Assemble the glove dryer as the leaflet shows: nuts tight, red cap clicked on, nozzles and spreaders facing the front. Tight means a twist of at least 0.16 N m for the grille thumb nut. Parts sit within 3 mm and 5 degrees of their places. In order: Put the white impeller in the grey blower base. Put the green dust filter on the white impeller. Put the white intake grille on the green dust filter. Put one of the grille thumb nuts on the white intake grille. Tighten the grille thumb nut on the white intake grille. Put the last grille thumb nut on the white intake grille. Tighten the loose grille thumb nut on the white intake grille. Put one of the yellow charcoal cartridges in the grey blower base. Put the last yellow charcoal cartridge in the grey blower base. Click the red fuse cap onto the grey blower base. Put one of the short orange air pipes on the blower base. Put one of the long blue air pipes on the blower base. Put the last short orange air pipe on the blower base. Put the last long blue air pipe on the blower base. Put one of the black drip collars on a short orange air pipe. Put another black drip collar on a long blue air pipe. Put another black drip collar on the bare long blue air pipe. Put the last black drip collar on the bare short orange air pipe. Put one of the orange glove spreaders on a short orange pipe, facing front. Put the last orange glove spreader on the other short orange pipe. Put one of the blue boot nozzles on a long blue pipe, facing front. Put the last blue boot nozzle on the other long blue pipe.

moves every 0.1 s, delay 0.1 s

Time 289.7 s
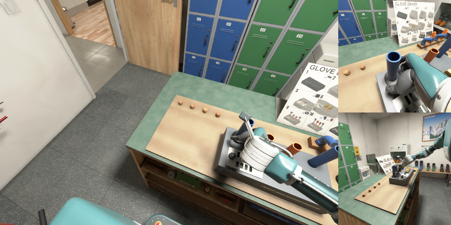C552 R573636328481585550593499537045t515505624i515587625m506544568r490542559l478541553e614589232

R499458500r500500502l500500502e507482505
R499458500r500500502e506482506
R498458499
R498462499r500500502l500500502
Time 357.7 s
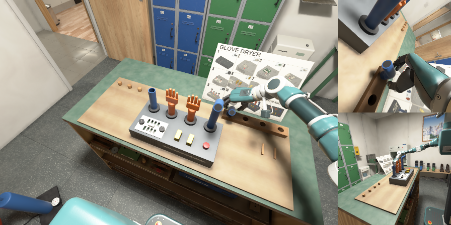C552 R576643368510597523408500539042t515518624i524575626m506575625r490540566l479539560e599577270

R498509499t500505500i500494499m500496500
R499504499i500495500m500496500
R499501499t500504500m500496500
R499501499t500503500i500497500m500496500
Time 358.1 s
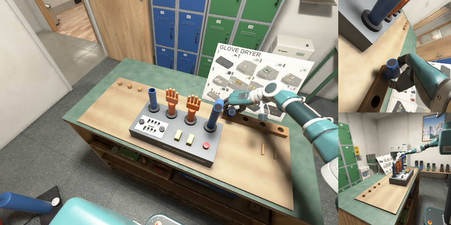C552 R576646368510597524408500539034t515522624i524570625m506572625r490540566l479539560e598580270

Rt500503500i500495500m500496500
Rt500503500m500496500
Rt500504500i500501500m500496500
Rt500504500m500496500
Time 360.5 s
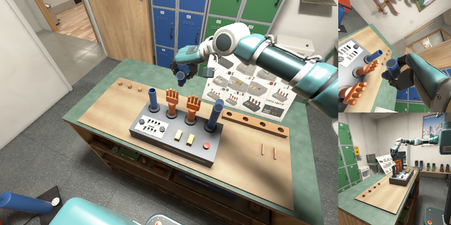C552 R513593367499596528409487539023t515527624i524566625m506565625r490542556l478541551e590552283

R438475498502500503500e467484519
R446494499501500503500e468493517
R459518499
R477534499
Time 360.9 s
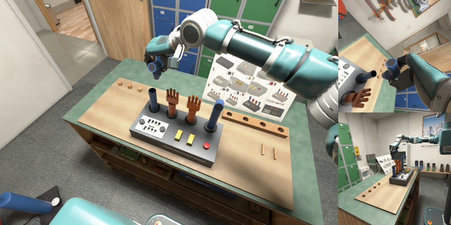C552 R487585367494595530409482539023t515528624i524566625m506565624r490543556l478542551e578545291

R490532499501500501500
R498522499
R500512498
hold
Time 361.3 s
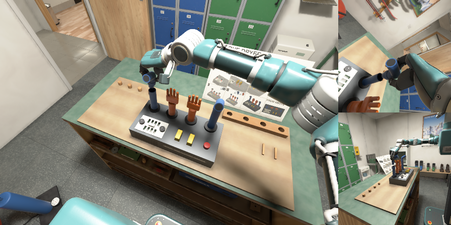C552 R483596366493595531410481538023t515528624i524566625m506565624r490543556l478542551e574551293

R499501499
hold
hold
hold
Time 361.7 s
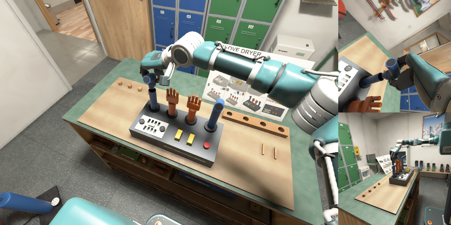C552 R483596367493595531410481538023t515528624i524566625m506565624r490543556l478542551e574552293

hold
R500501499499499500500
R500503499496498500500
R500504500495498501500
R500504500496498501500
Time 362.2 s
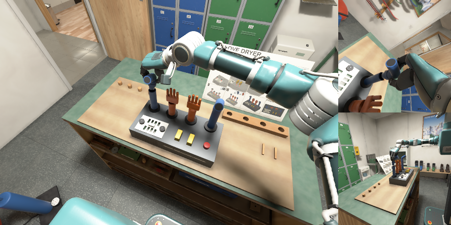C552 R483597367492596527409482537023t515528624i524566625m506565624r490543556l478542551e574553293

hold
R499502498
R498502498
R500503498
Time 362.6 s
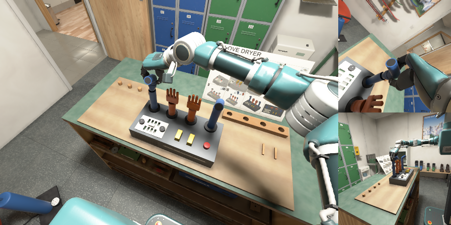C552 R484598366491596525409482537023t515528624i524566625m506565624r490543556l478542551e573555293

R501502498
R500502499499500497500
R497503500498500494500t500515496m500494498
R494503501497500492500
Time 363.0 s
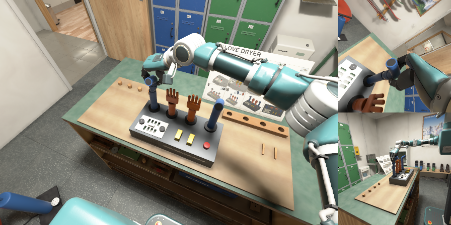C552 R484600366493597524408484537023t515528624i524566625m506565624r490543556l478542551e573555293

R493504501497500492500
R495503501498500494500
Re494495504
hold
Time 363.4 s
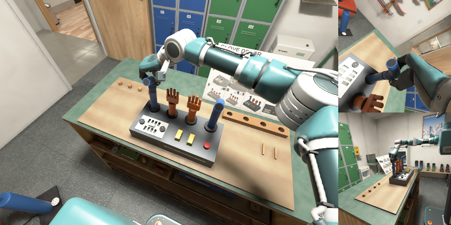C552 R483601367502598521407494537023t514528624i524566625m506565625r490543556l478542551e568552295

hold
hold
hold
R499499499
hold
R500499499
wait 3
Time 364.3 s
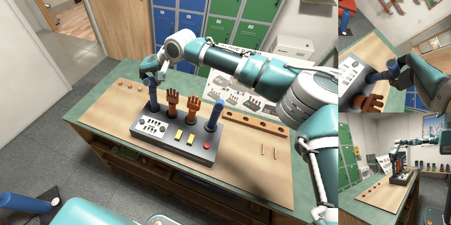C552 R483602367502598521407494537023t514528624i524566625m506565625r490543556l478542551e567551296

R498502499499500497500t502515496
R496505500498500495500
R495508501498500495500
R496509500498500497500
R499506500
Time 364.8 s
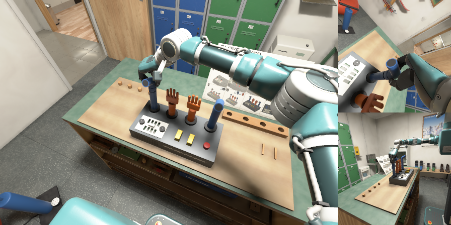C552 R482603367507598519407500537023t514528624i524566625m506565625r490543556l478542551e564551297

R499502499
hold
hold
hold
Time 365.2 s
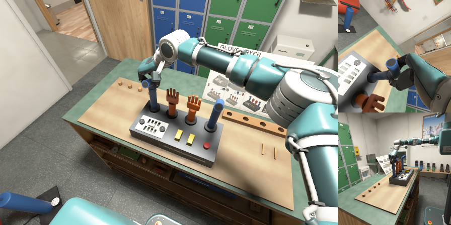C552 R482605368508598518407501537023t514528624i524566625m506565625r490543556l478542551e563552297

Rt501508498i499496499m500497499
R500500499t501500500i500499500m500499500
Rt500499500i500501500m500501500
R500499499t500499500i500502500m500502500
Rt500499500i500503500m500503500
R499496499t500498500i500503500m500503500
R499487499t500493500i500507500m500507500r500500503l500499503
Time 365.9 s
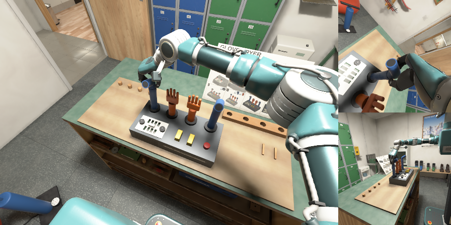C552 R482605367508598518407501537027t515525624i524569625m506567625r490543556l478542551e563551297

R499475499i500505500r500499504
R499467498i500504500m500505500r500498507l501498506
R499463498l500499504e498480499
R499461499r500500504l500500503
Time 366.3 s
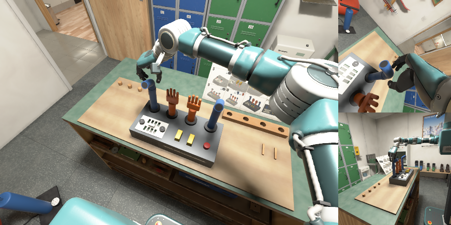C552 R482596367508598518407501537040t514519624i524575625m506574625r490541560l478540554e563548297

R499461499t500497500i500502500m501503500r500500502l500500502
R499468499t500492500i500508500m501508500r500500502
R500476498t501491500i500509500m500509500
R500486499r500500502l501500501
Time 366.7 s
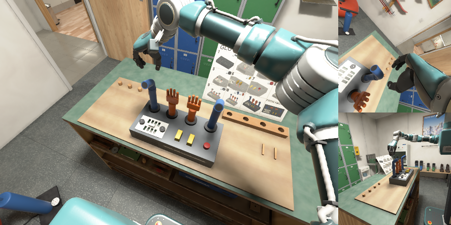C552 R482582367508598518407501537047t514516624i524578625m506578625r490541564l478539558e562540296

R500493499l501500501
Rt500499500
Rl500500501
hold
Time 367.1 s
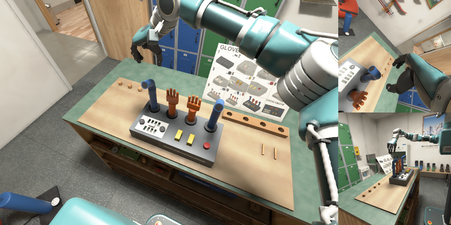C552 R482578367508598518407501537060t515510624i524584625m506584625r490541566l479539559e561538296

hold
hold
hold
hold
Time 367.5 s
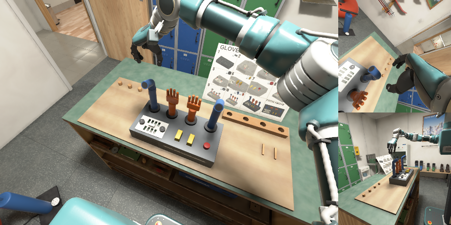C552 R482578367508598518407501537060t515509624i524584625m506584625r490541566l478539560e561538296

hold
hold
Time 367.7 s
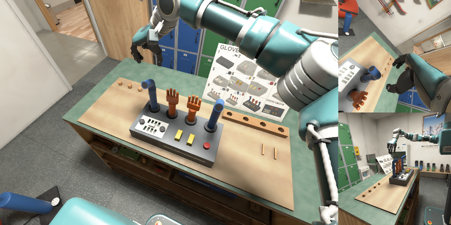C552 R482578367508598518407501537060t515509624i524584625m506584625r490541566l478539560e561538296

hold
hold
R499499499
done
